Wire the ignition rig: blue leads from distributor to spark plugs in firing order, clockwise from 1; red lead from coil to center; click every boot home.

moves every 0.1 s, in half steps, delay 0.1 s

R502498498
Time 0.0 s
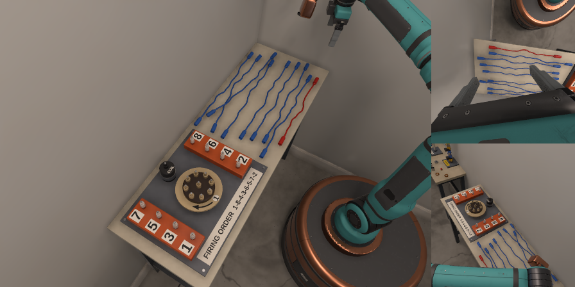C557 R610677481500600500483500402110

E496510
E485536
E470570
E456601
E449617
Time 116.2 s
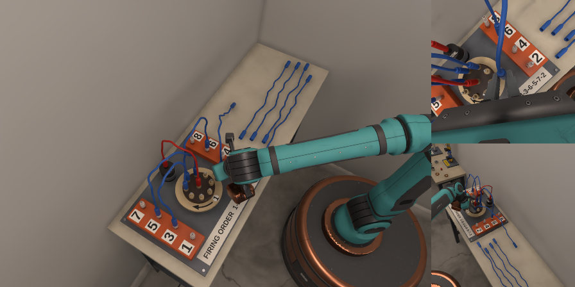C557 R507719359471583548585499553016

R459498475518466513500
R451500517510480510500
R449506544
R457510548
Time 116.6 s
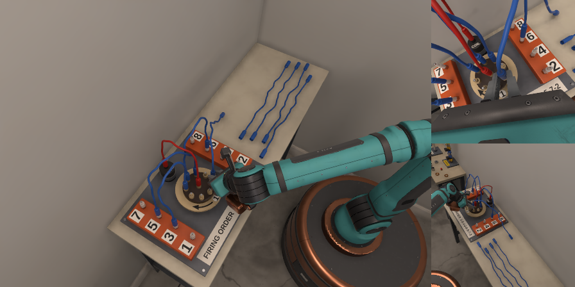C557 R498719359458577549576500565016

R473516535
R487516521
hold
hold
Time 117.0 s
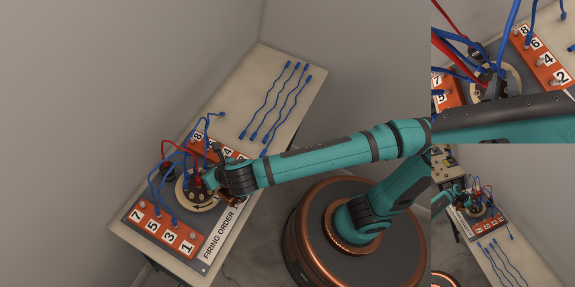C557 R495722363458576549576500565016

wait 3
R502498501
R503498503
hold
R503498503
hold
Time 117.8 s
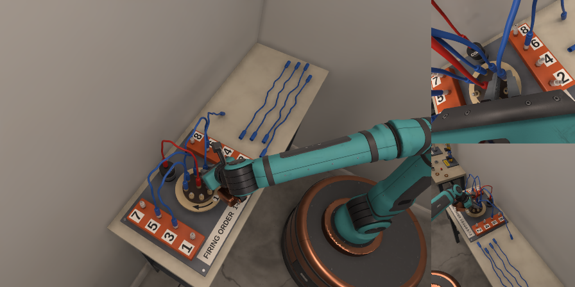C557 R495722363458576549576500565016

hold
R502500501500498500500
R502504501
R502510501
R502510501
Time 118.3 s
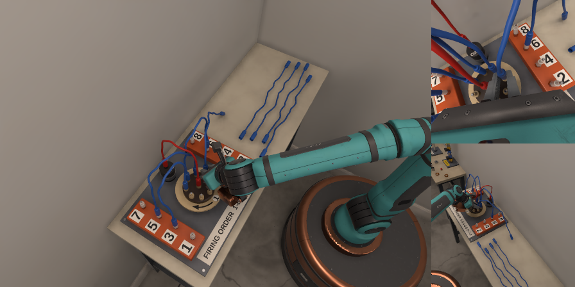C557 R495723363458577548575500566016

R500510500
R501510498
R503510500
R503512500
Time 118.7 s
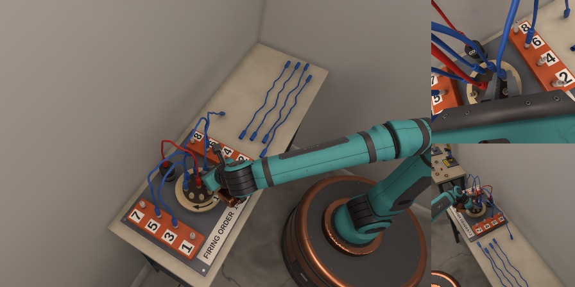C557 R495725363458577548575500566016

R502510501
R502512501
R500514503
R500518503
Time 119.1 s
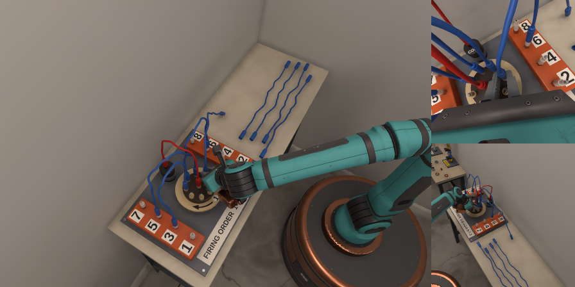C557 R495727363457576549575500566016

R500518503
R499522504
R499524504
R498528506
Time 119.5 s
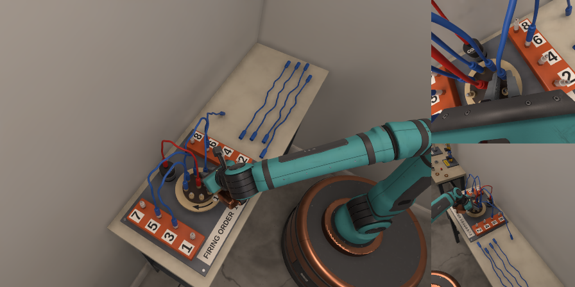C557 R495728363457576549575500566016

R498526506
R498524506
hold
hold
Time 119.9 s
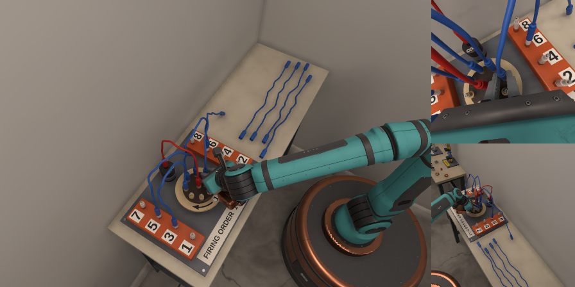C557 R495728363456575549575500566016

R500510503
R502500501
R502496501
R502494501
hold
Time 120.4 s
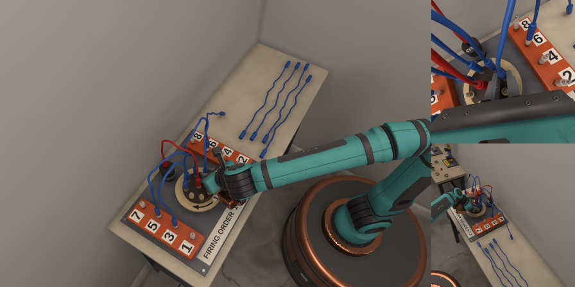C557 R495728363458577549575500566016

hold
R503496500
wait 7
R503498500500500500510
R503498500500500500508
hold
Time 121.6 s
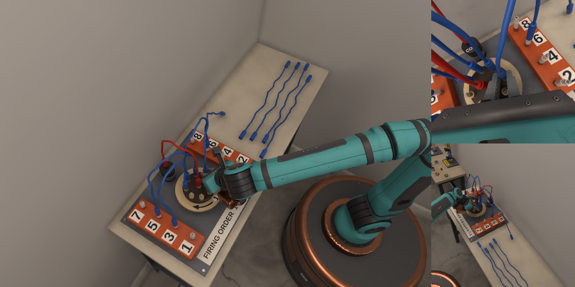C557 R495728363458577548575500566026

hold
R504492498
R517476483
R530456468500502500500
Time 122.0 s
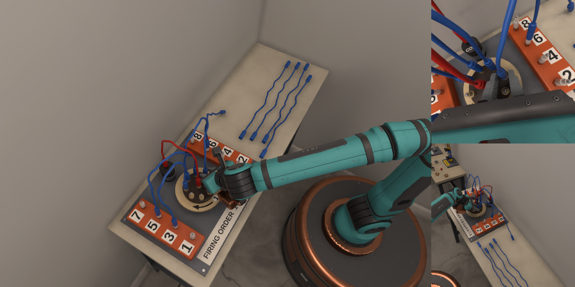C557 R496727362458577548575500566024

R544448462498506499500
R549450471495514496500
R556462503487536491500
R562472535477562487500
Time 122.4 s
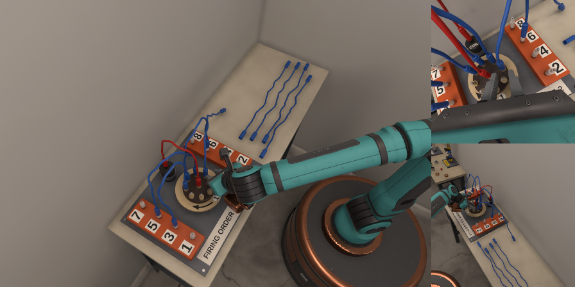C557 R504719357463579550581500559024

R566482566468584486500
R568488582462598486500
R568492590457604493500
R567492592457606497500
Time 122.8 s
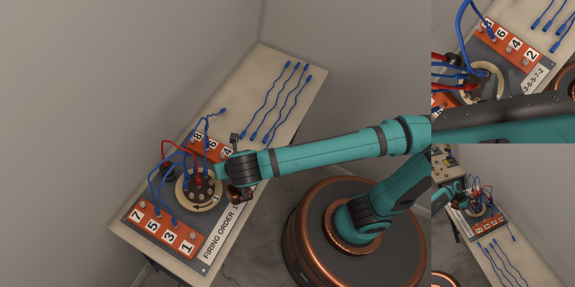C557 R514717368491589545598501517024

R566492591457606506500
R562492590461606511500
R556492590465606516500
R546494591471606518500
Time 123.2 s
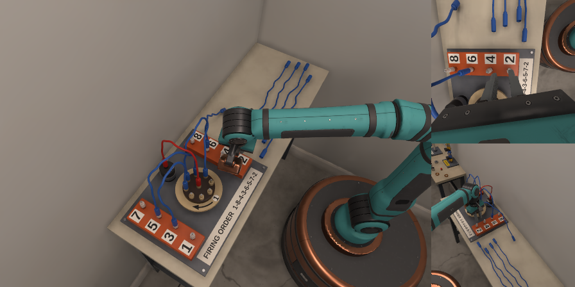C557 R526716385509598516585501447024

R533498592478608521500
R522502595484610522500
R508506597492612519500
R496508599497612517500
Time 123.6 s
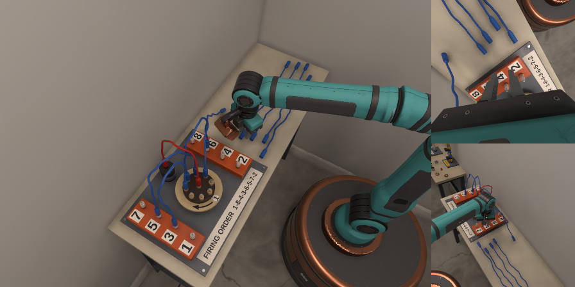C557 R530716400503600501542500409024

R486510601500612513500
R480512602502612511500
R477512604504612508500
R475512604505614505500
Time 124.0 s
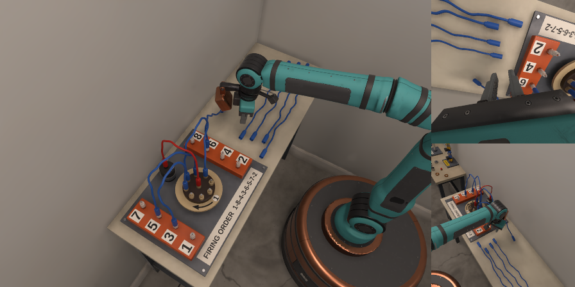C557 R528718418495600500475499403024

R473508603506614504500
R471506603506614503500
R470504602508612504500
R469508600509612502500
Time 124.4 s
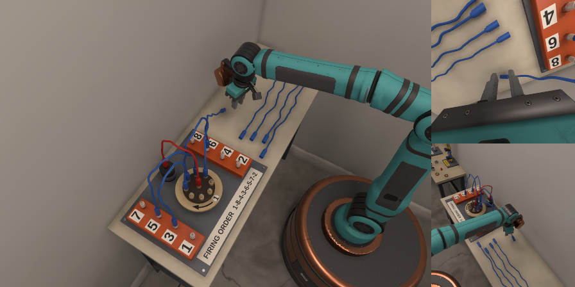C557 R523720436495600506419499442024

R468516593506608501500
R465528579506600500500
R469540553504576499500
R475546525504552498500
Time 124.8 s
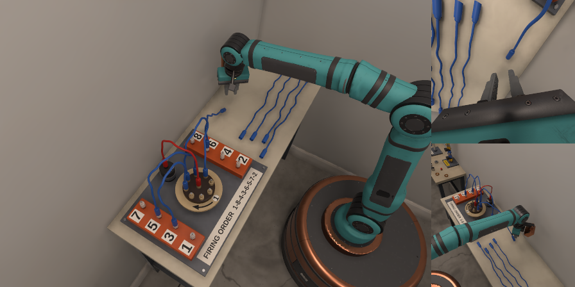C557 R516725453501599511400500507024

R482538503504526500500
R491528493
hold
R501504496500500500500
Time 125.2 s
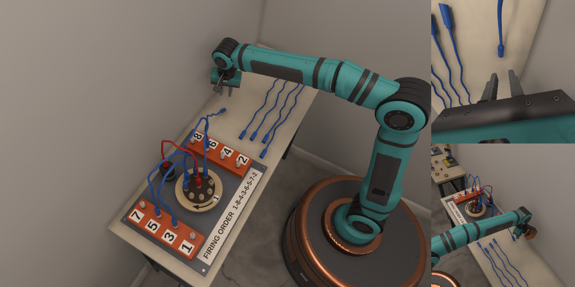C557 R514731453502599512402500519024

hold
hold
hold
hold
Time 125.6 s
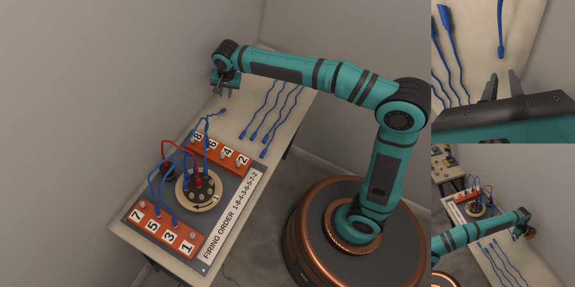C557 R514731453503599512402500519024

hold
R501496496
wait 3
R502498498500504500500
R504508497504518499500
R505520495508532498500
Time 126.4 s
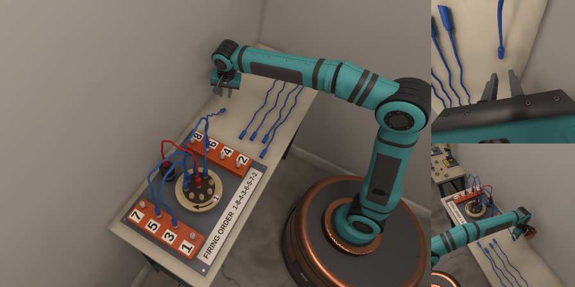C557 R514731453503599512402500522024

R506534490510540498500
R502546485510538497500
R496558478506526498500
R491564473504512498500
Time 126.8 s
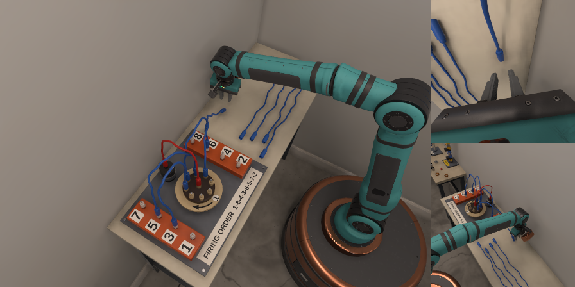C557 R514739451508598516410500543024

R491554476
R495536480
R498516487
R499506494500500500496
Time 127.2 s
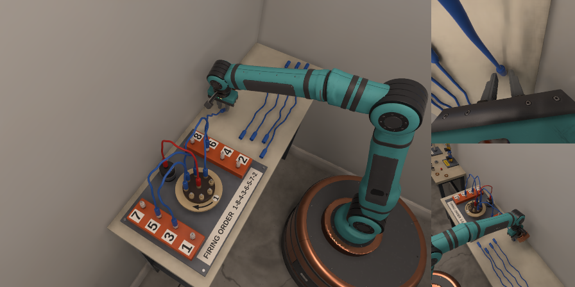C557 R513747448508598517410500544024

hold
R501498497500500500480
hold
hold
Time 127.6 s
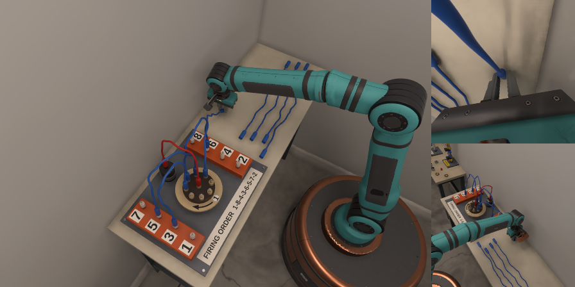C557 R513748448508598517410500544015

R502498499
hold
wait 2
R503468501500496500500
R504436500500490500500
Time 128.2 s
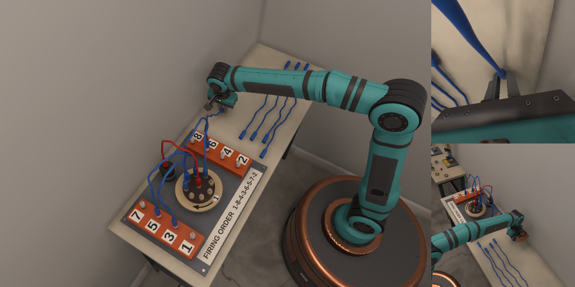C557 R513746448508598517410500543015

R501396488498478501500
R492372468499466503500
R484362446498456501500
R478360432498448501500
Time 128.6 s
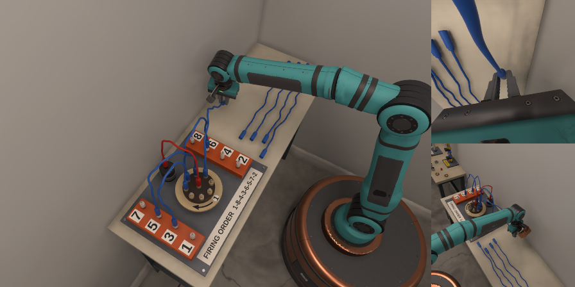C557 R512727444505598517404500527015

R474366420496444501500
R471370414496442501500
R470376405496442500500
R469382398496440500500
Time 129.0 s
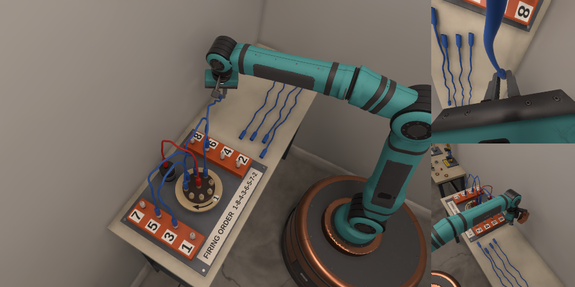C557 R507705430499599516400500493015

R468390391494438500500
R468394387494438499500
R468402382496438499500
R466408379496438499500
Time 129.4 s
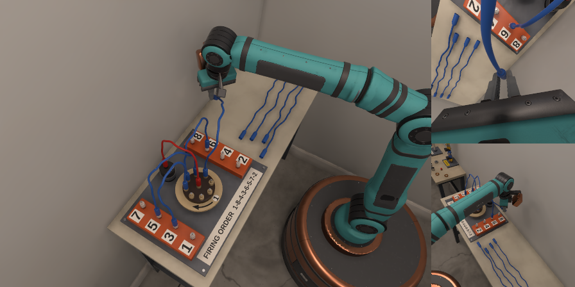C557 R501686410494599512410500456015

R464416373496436498500
R461422371495434497500
R457432370495430496500
R451442370496424496500
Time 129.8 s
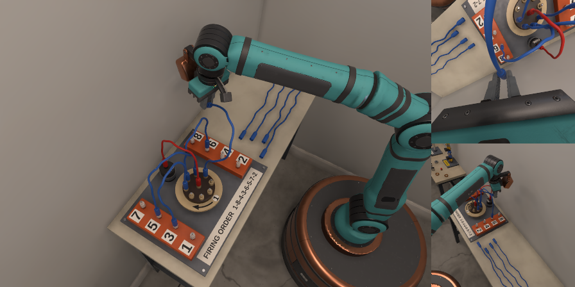C557 R493671385492599507439501421015

R442456376496418495500
R433470381498412497500
R427484392496408497500
R422498400496406495500
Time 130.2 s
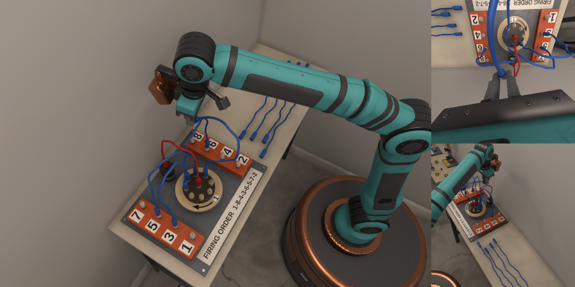C557 R483666367492600503480501402015

R417512410499404494500
R416524416500404492500
R417534424501406490500
R422540431505410487500
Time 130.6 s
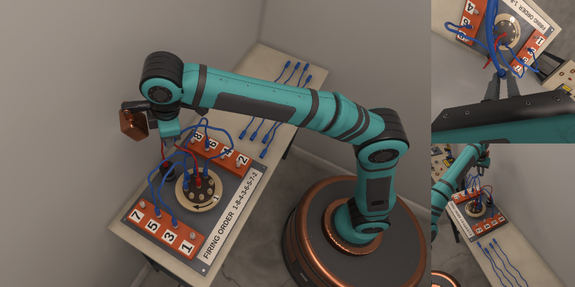C557 R468669352496600499538500407015

R426548438509418484500
R432556442515424481500
R437570447524432475500
R442584450535438472500
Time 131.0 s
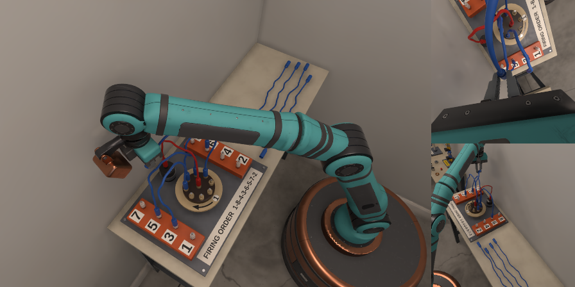C557 R455679341506599508576500435015

R445600457547446468500
R452610466556454468500
R459618473560462472500
R465620484559468475500
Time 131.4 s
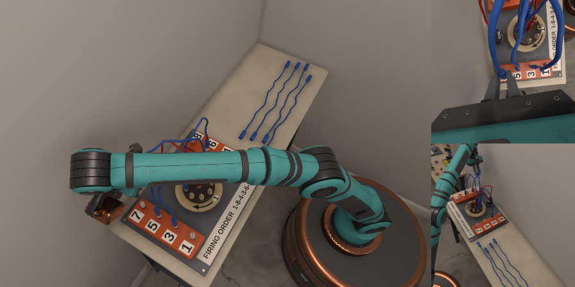C557 R445701334518587545593500463015

R478610499545476483500
R490598512531484491500
R501580521
R506566521504496501500
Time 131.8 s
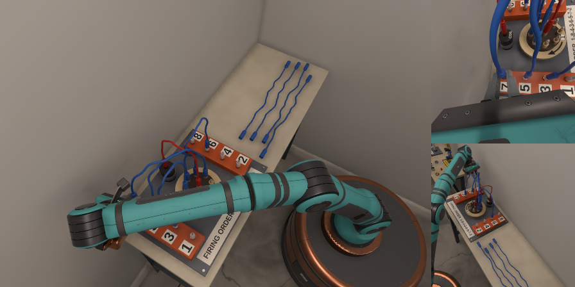C557 R443717335518576562596500472015

R506550513
R504534507
R503516503
hold
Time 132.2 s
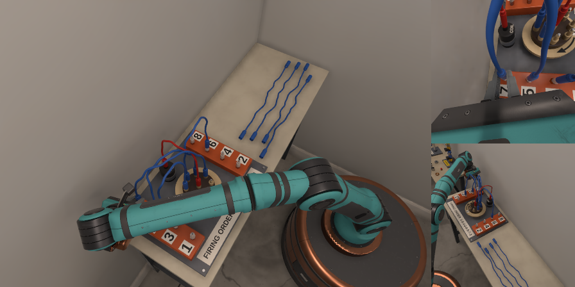C557 R443724337518576562596500472015

hold
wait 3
R503498503
R502498506
hold
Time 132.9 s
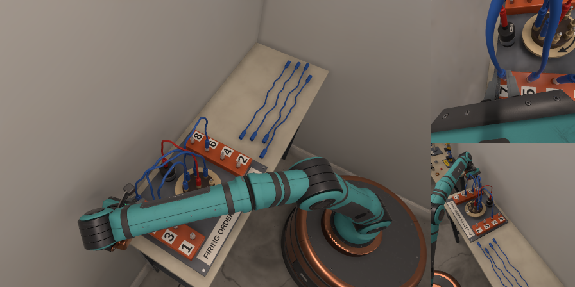C557 R443725337518576562596500472015

hold
R502496501
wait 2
R502500501
R502504501
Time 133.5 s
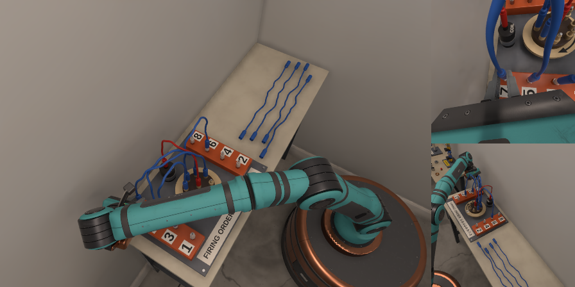C557 R443724337518576562596500472015

R502508501
R502510501
R502510501
R502510501
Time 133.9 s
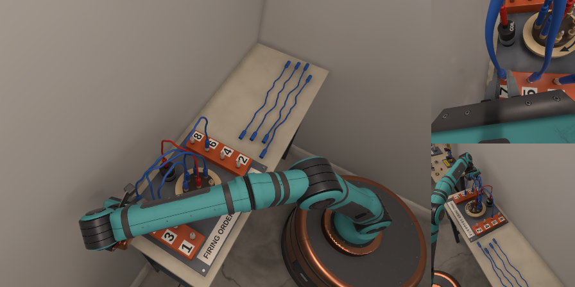C557 R443727337518576562596500472015

R502510501
R502510501
R503510503
R502510501
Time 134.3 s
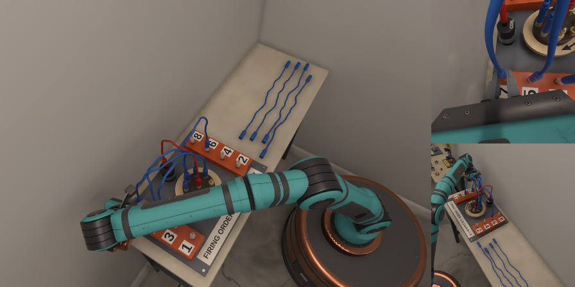C557 R443728337518576562596500472015

R503514503
R503516503
R503518503
R504520505
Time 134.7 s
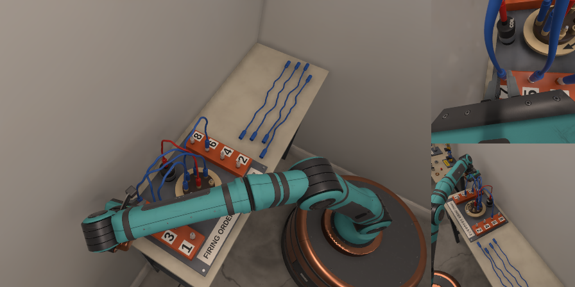C557 R443729337517576563596501473015

R504524505
R504528505
R504530507
hold
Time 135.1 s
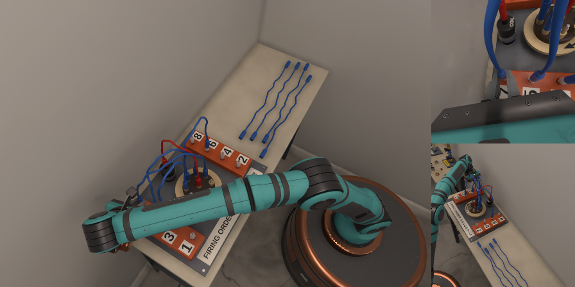C557 R443731337517576563596501473015

hold
R503510503
R502498501
R502494501
R502492501
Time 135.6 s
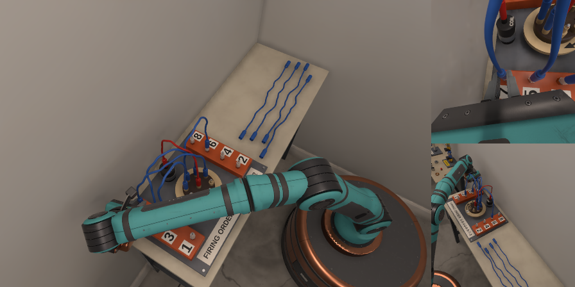C557 R443731338518576562596500472015

hold
hold
R502496501
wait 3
R502496501500500500510
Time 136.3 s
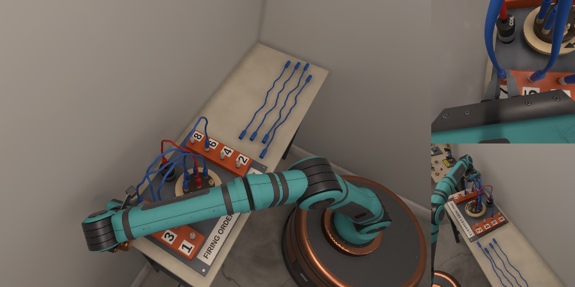C557 R443731338518577562596500472015

R502496501500500500509
R502494499
R498482484
R492462465
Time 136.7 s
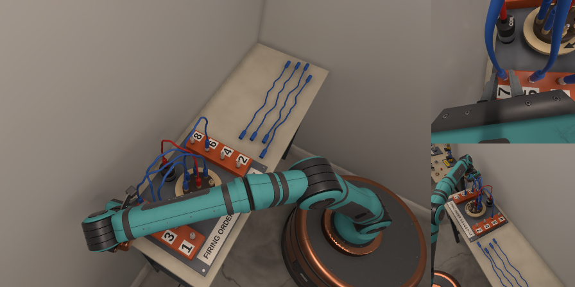C557 R443730337518577562596500472024

R493450448
R500450442498498501500
R529460442496498501500
R561472443492496502500
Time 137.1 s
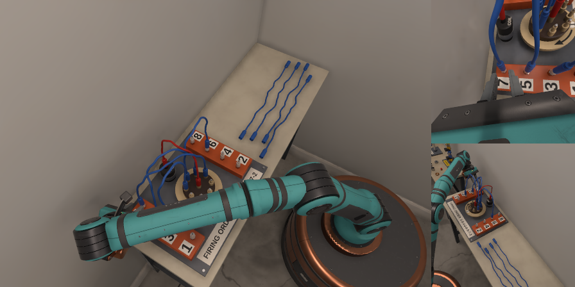C557 R442723328517577561596500473024

R589482446490496503500
R601488452488494503500
R603494460488494503500
R605498465486494503500
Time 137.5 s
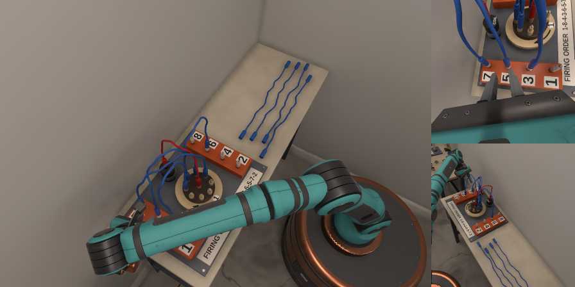C557 R457720319514580558597500476024

R605500476484496504500
R604500488482498504500
R599500504478498503500
R594500518476500503500
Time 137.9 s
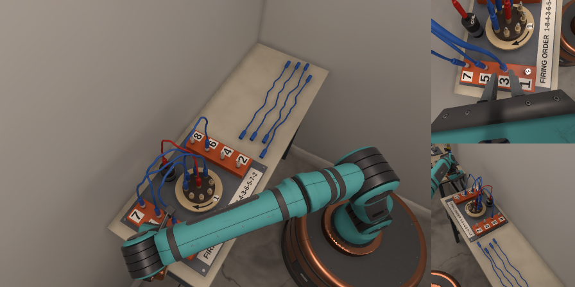C557 R475721315511585551598500478024

R588500536473500506500
R584500549471502506500
R580500565469504507500
R578500575467504507500
